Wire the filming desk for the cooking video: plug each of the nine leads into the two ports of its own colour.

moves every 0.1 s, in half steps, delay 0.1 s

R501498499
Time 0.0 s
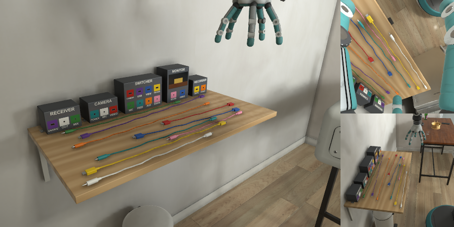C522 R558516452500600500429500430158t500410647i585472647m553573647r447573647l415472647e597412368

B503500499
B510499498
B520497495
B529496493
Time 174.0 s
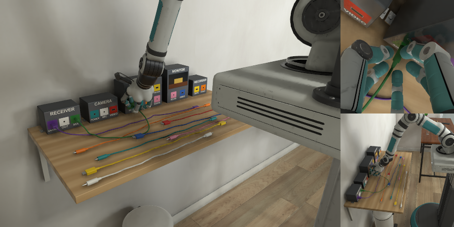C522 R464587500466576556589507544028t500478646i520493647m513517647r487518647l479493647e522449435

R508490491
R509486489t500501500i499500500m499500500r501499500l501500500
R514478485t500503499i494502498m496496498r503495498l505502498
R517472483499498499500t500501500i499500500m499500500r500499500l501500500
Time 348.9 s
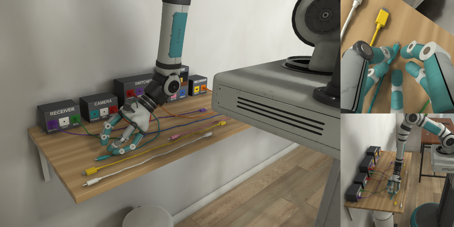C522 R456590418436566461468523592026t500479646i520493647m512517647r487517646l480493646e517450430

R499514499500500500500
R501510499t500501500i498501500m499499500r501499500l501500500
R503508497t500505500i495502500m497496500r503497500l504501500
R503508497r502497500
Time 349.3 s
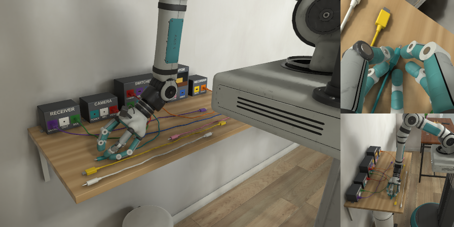C522 R455594417436566460467523592025t500479646i520493647m512517647r489517646l481493646e515453430

R501508499t500505500i494502499m497496500r501496501l503502501
Rt500505500i494502499m497495500r500496501l502502501
R501506499t500505500i494502500m497496500r500497501l502503501
R501506499t500505500m497495500r501496501l503503501
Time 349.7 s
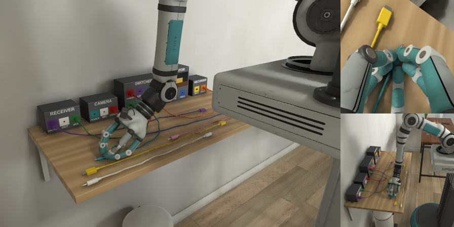C522 R455595417436566460467523592013t500485647i514495647m509512647r493512646l487494646e514454430

R501506499t500505500i495502500m496495500r501496501l503503501
Rt500506499i493502500m496494499r501495500l504504500
Rt500507499i492503501m494493501r502493501l505504500
Rt500508498i491503499m493492499r503492501l506505501
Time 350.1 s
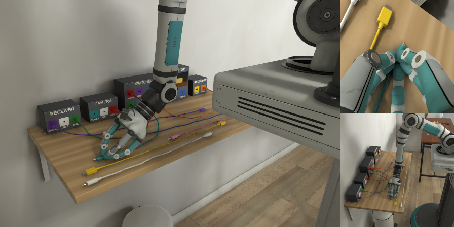C522 R455595417436566460467523592008t500488648i511496649m508510649r496510647l490494647e514455430

R500506497t500509498i490503498m492491497r503491500l507505501
Rt500512498i490503496m491490495r503491498l509505499
Rr503491497l508505497
Rt500516493i486505493m487486492r506487494l512507494
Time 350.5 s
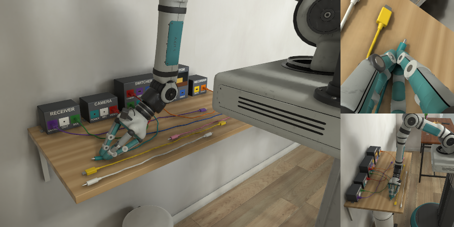C522 R455595417436565460467523592006t500488652i509496651m509509653r498508651l493495651e514455430

R501502499t500529481i466512477m475469476r518470478l532513478
R501498499t500541466i449517453m465455451r529456454l549519454
R501490499t500548454i442520432m461450430r533452433l557520432
R503480497t500547455i443520431m461451429l556520432
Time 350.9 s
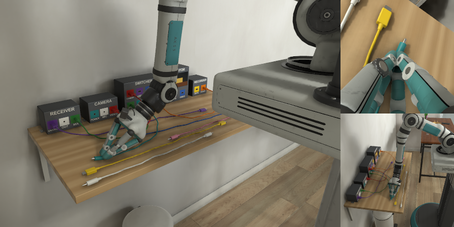C522 R455595417436565460467524592001t500490651i507497651m508506651r499505649l494497650e514454430

R504472499r532452433
R504470499t500546456m461452430
R503472500
R503476500r531452433
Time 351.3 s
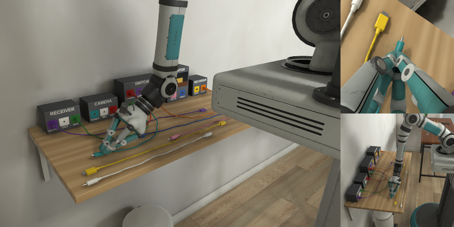C522 R455590417436566460467523592000t500491650i506497650m508506651r500505649l495498650e516450429

R503486500
R503494500
hold
hold
Rm460452429
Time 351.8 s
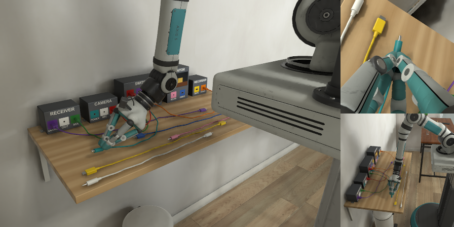C522 R455587417436566460467524592000t500491650i506497650m509505651r500505649l495498650e518447428

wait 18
R501494501501498501500
R501488504504494502500
R501484510510486505500
R501482513515478508500
R499484514519470510500
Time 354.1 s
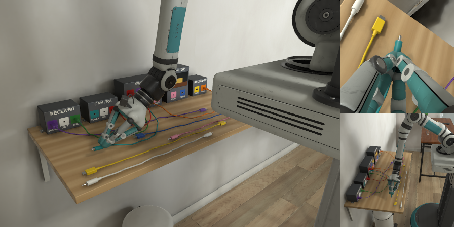C522 R455585418437566459462520591000t500491650i506497650m509505651r500505649l495498650e519446428

R498488513522464510500
R496490514524462508500
R498490515525460507500
R499492514526460509500
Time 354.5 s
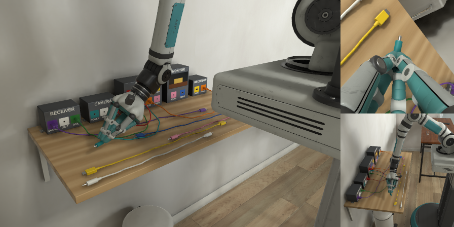C522 R454583421443568455440502580000t500491650i506497650m509505651r500505649l495498650e520445429

R499494514526460509500
R498494515526458509500
R498492515526458509500
R498494515525460507500
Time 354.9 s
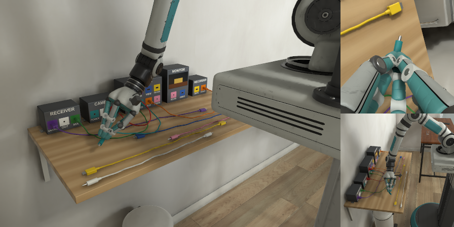C522 R453582424453574453419484556000t500491650i506497650m509505651r500505649l495498650e521444428

R498494513525460507500
R498494513525460507500
R496494514524460506500
R498496515524460506500
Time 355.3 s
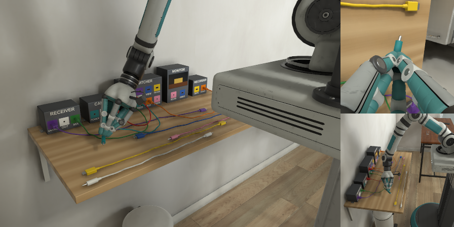C522 R452582427462581454408471525000t500491650i506497650m509505651r500505649l495498650e520444427

R499496514524460506500
R498496513524460506500
R498496513524460506500
R498496513525458504500
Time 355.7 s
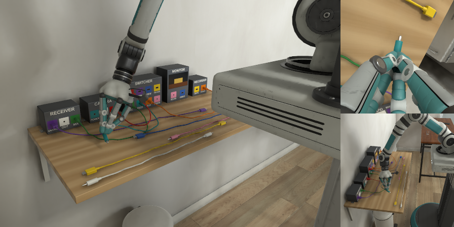C522 R452581431472587459407465490000t500491650i506497650m509505651r500505649l495498650e520443425

R498496515524458503500
R496496514524458503500
R496498514524456503500
R499498514524456503500
